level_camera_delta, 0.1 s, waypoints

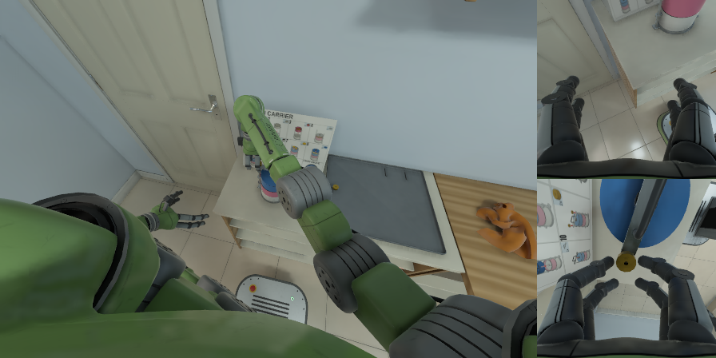R -58 581 477, 0 100 0, -5 0 -100, 32, tips 18 -24 146, 18 24 146, -18 20 146, -18 -20 145. L -302 638 298, 39 68 62, 77 12 -62, 126, tips 18 74 147, 18 -74 147, -18 -74 147, -18 74 147. Base. Camera 771, 0 83 56, 100 0 0

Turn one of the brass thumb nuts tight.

R502501491500443500494t500504500i500496500m500498501r500502501 L501500500500500500500 B500500500
